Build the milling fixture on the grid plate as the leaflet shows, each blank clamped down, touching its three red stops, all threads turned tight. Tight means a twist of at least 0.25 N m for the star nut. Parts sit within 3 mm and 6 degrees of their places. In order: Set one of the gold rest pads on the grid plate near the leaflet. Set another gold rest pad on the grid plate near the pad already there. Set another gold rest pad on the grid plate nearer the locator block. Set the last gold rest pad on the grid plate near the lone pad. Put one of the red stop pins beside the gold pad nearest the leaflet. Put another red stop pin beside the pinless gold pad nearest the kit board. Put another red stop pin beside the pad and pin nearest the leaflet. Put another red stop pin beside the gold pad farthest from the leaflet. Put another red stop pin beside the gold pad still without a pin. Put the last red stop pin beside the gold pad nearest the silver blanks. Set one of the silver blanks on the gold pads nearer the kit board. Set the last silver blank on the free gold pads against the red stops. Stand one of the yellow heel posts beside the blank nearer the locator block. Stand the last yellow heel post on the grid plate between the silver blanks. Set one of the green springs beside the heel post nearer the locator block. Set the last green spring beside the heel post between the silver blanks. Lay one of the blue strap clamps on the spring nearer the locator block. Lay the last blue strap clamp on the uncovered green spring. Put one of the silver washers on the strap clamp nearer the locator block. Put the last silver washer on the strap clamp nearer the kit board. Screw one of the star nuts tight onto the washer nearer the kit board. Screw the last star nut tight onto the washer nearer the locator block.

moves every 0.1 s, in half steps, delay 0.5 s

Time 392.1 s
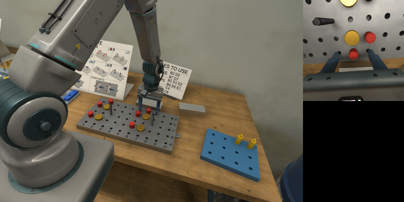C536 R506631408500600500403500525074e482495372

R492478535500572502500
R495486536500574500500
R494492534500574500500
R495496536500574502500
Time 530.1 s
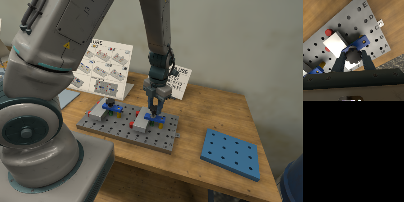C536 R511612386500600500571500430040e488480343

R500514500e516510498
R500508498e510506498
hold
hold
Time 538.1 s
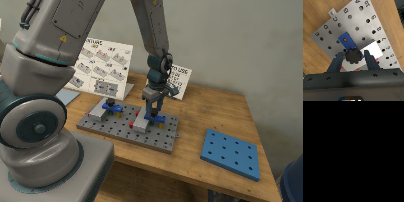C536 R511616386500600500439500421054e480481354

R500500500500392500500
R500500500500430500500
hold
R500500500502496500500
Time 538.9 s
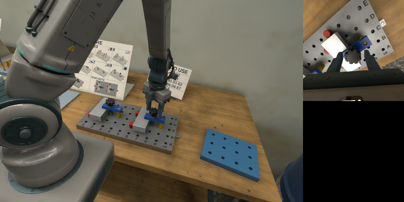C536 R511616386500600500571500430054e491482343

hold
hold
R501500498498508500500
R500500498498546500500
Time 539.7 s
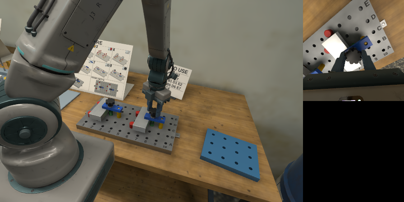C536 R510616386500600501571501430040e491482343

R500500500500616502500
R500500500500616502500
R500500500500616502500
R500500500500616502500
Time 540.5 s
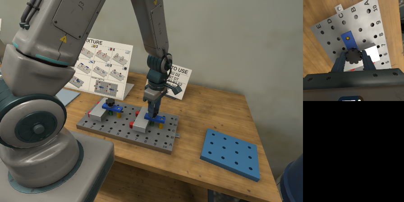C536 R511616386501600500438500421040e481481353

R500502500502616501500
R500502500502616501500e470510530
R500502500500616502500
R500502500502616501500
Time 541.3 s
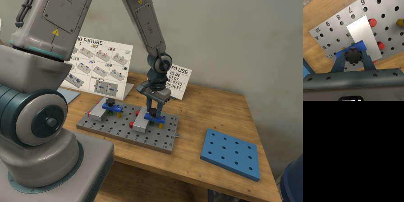C536 R511616386501600499427501569040e469483364

R500502500502616501500
R500502500502616501500e469522532
R500504500502616501500
R498504500502616500500
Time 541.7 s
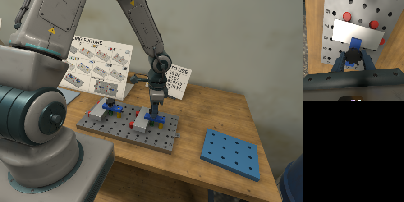C536 R511616386501600499502501600040e462485370

R498504500502614500500
R498504500500614500500
R498504500500616500500
R498504500500616502500e469536532
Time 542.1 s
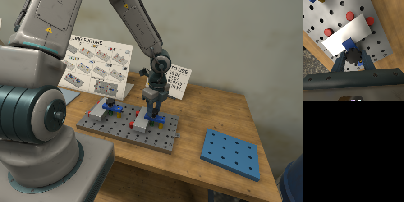C536 R511616386500600499575501566040e456489377

R498504499500616502500
R498504499500616502500
R498504499500616502500
R498504499500616502500e476538529
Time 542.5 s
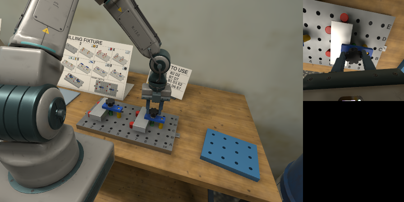C536 R511616386500600500599500489040e449494383

R498504499500608502500
R498504500500570502500
hold
hold
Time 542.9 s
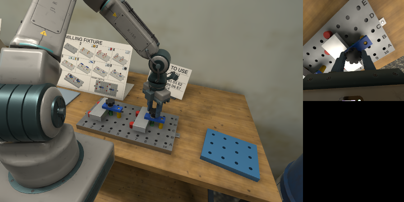C536 R511616386501600500559500419040e443501389

hold
R498504500500500502514
hold
hold
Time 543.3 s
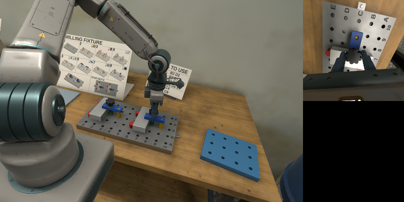C536 R511616386501600500501500400040e438508394

R498502499
R498500499500474500500
R500500500500430500500
R502500500500396500500
R502500500502386500500e525468477
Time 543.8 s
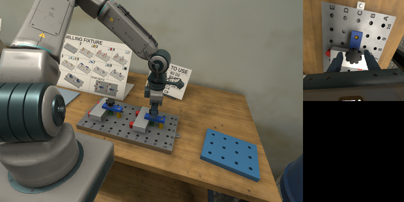C536 R511616386501600500500500400054e438508394

R500500500502384500500
R500500500500384498500
R502498500500384498500
R500498500500384500500
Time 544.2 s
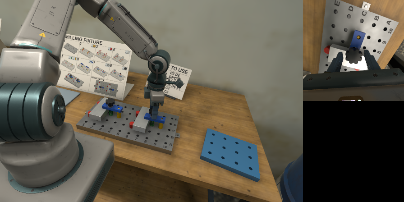C536 R511616386500600500522500402054e440506393

R500498500500384500500
R500498500502384500500
R500500500502384500500e530474470
R500500498500386500500
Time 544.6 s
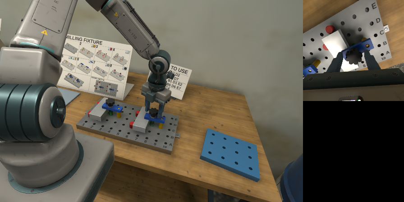C536 R511616386500600500587500450054e445499388

R500500500500386498500
R502498500500384498500
R501498498500384500500
R500500500500384500500
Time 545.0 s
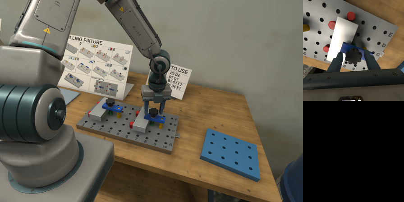C536 R511616386500600500595500531054e452492381

R500500500500384500500
R500500500500386498500
R500498500500386498500
R500500500500384500500
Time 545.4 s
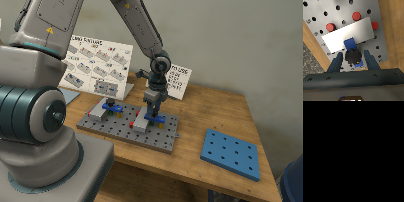C536 R511616386500600500542500591054e458488375

R500500500500384500500
R502500500500386500500
R500498500500386500500
R500498500500384500500
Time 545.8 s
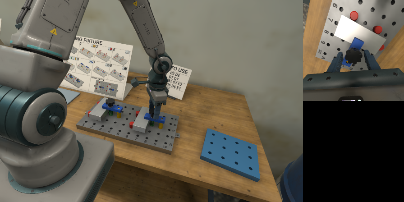C536 R511616386500600500461500592054e465484368

R500498500501384498500e523496478
R500500500501386498500
R500500498500386498500
R501500498500386500500
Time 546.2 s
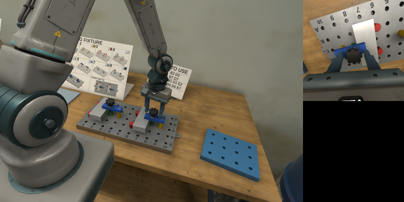C536 R511616386500600500406500533054e472482362

R502500500500384500500
R500500500500384500500
R498500500500386498500
R500500500500386498500
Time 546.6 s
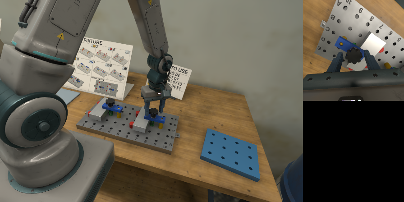C536 R511616386500600500412501452054e477481357

R500500500500384500500
R502500500500384500500
R502500500500410500500e518504481
R500500500500454500500
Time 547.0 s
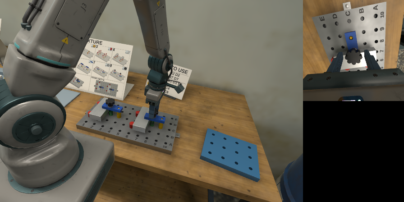C536 R511616386500600500476500403054e484481351

hold
hold
hold
R500500500500502500472
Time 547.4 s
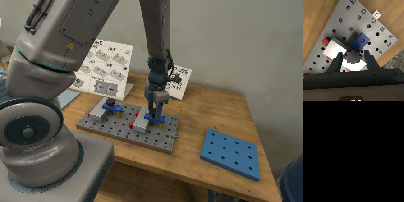C536 R511616386500600500556500417054e490482345

hold
hold
hold
R501500498500524500500
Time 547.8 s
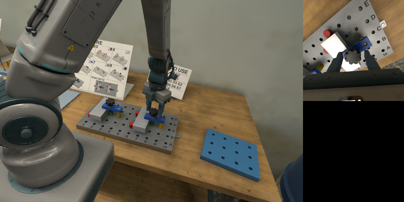C536 R511616386500600500572500430054e491483344

R501500498500568500500
R501500498500604500500
R500500498500616500500
R500500498500618500500
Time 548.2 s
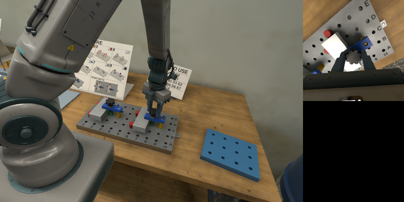C536 R511616386500600500571500430040e491483344

R500500498500616502500
R500500500500616502500
R500500500500616502500
R500500500500616502500
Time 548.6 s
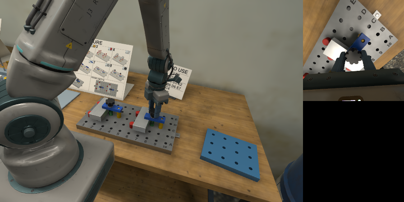C536 R511616386500600500537500407040e488482347

R500500500500614502500e470502530
R500500502500614502500
R500500502500616502500
R500502502500616502500
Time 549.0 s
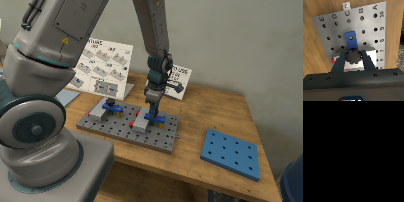C536 R511616386500600500456500410040e482481352

R500502502500616502500
R500502502500614502500
R500502502500614502500
R502502501502616501500
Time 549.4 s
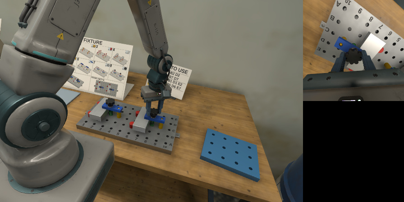C536 R511616386500600500404500472040e476482358

R502502501502616501500
R502502501502616501500e471516532
R502502501502616501500
R502502501502616501500
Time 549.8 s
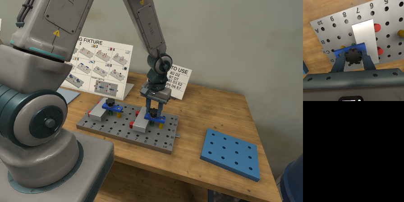C536 R511616386500600499415501552040e470483364

R502502501502614501500
R502502500502614501500
R502502500502616501500
R502504500502616500500e467526533
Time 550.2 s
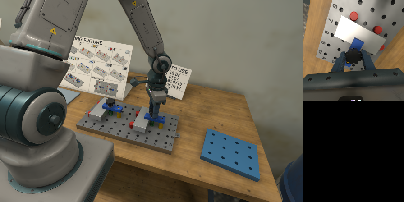C536 R510616386500600499481501598040e463485370

R502504500500616500500
R500504498500616500500
R500504498500616500500
R500504498500614500500
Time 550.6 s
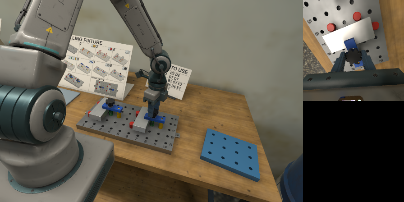C536 R511616386500600499560501580040e457489377

R500504498500614502500e471536532
R500504498500616502500
R500504498500616502500
R498504499500616502500
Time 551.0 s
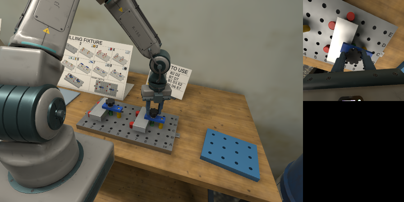C536 R511616386500600500600500509040e450494383

R498504499500616502500e480538526
R498504499500590502500
R498504499500546502500
hold
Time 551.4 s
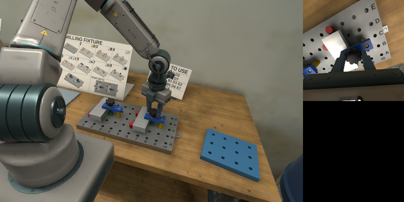C536 R511616386501600500574500433040e443501389

hold
hold
R498504500500498502514
hold
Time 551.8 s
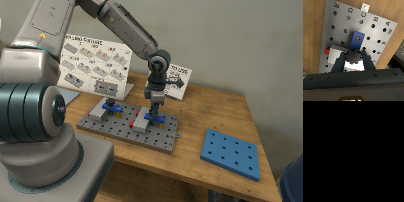C536 R511616386501600500506500400040e438508394

hold
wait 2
R498502499500500502500
R498500499500476502500
R500500498500434500500
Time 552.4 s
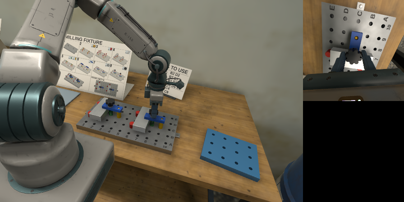C536 R511616386501600500500500400040e438509394

R502500500502402500500
R502500500502392500500e522472480
R502500500500392500500
R500500500500392498500
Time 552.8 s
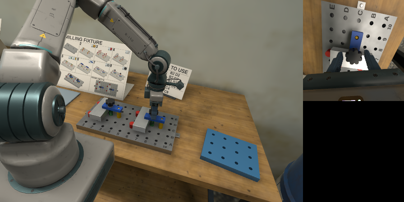C536 R511617386500600500502500400054e438509394

R500498500500390498500
R500498498500390500500
R500500500500390500500
R500500500502390500500
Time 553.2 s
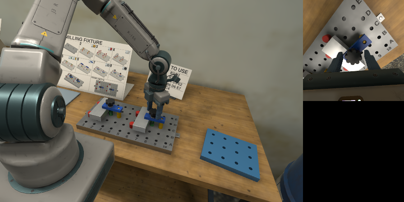C536 R511617386500600501564501423054e443503391

R500498500502392500500
R500498500500392498500e527478475
R500500500500390498500
R500500500500390500500
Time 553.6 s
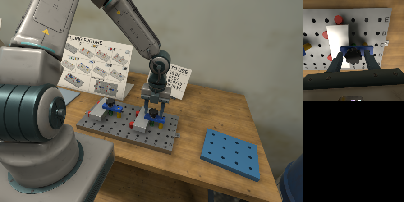C536 R511617386500600500600500491054e448497386

R502498500500392500500
R502498500500392500500
R498500500500392500500
R500500500500392500500
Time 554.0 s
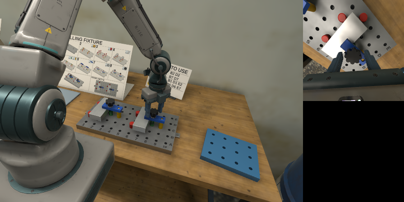C536 R511617386500600500577500564054e454491379

R500500500501390498500
R500500500501390498500e524490473
R500498500500392500500
R500500500498392500500
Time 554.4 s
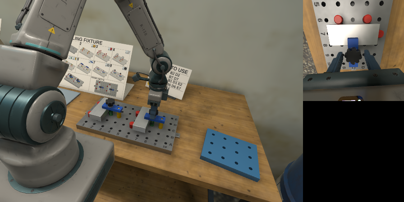C536 R511617386500600500509500600054e461487373

R502500500500392498500
R501500498500392498500
R500498498500392500500
R500498500500390500500
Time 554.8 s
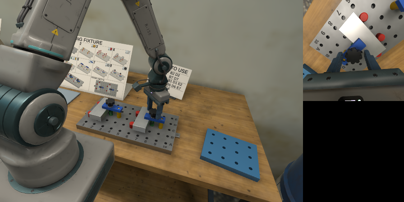C536 R511617386500600500436500577054e467484367

R500500500500390500500
R500500500500392500500
R500500500500392500500
R502500500501392498500
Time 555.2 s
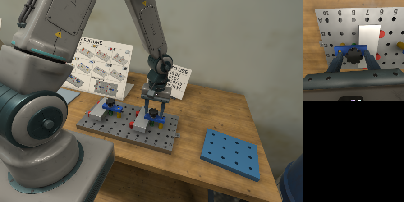C536 R511617386500600500400500509054e472482362

R500500500501392498500
R500500500500392500500e521500478
R500500500498414500500
R500500500500456500500
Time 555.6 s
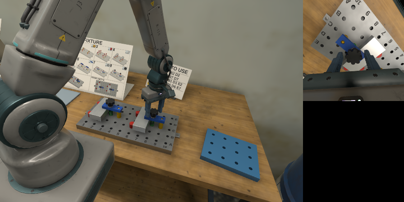C536 R511617386500600500423500436054e479482356

hold
hold
hold
R500500500500500500472
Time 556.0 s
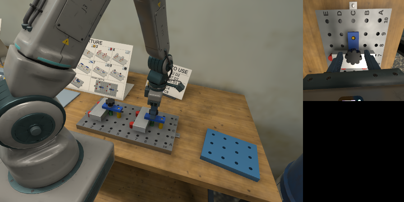C536 R511617386500600500490500401054e484482351

hold
hold
hold
R500500500500524500500
R500500500500566500500
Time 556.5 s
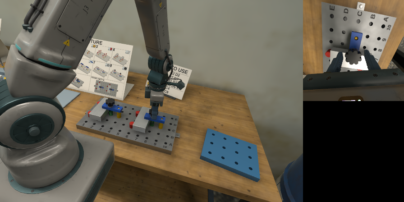C536 R511617386500600500501500400054e485482350

R500500500500596500500
R500500500500608502500
R500500500500608502500
R500500502500608502500
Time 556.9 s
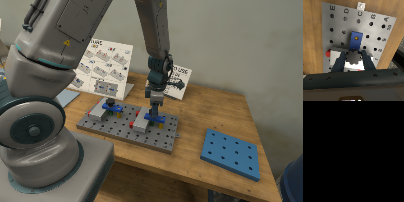C536 R511617386500600500501500400040e485482350

R500500502500608502500
R500500502500610502500
R501500504500610502500
R501500504500608502500e473506532
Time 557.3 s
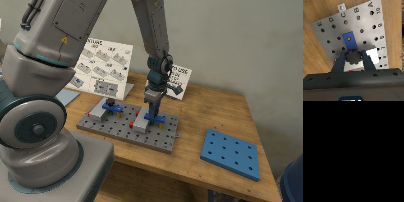C536 R511617386500600500445500416040e481482354

R503502503500608502500
R503502503500608502500
R503502503503610503500
R503502503503610503500
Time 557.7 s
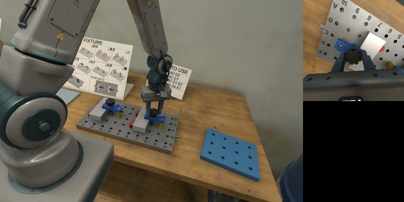C536 R511617385501600500402501479040e475482359

R505502503502608501500
R505502503502608501500e472516530
R505502503502610501500
R505502503502610501500
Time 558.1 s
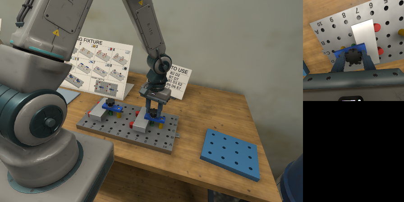C536 R510617385501600499416501554040e469483365

R504502501502608501500
R504502501502608500500
R504502499502608500500
R504502499502610500500
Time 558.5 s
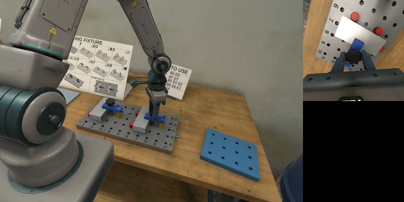C536 R510617386500600499478501598040e463485371

R504502499502610500500e471528532
R503504497500610500500
R503504497500610500500
R501504498500610500500
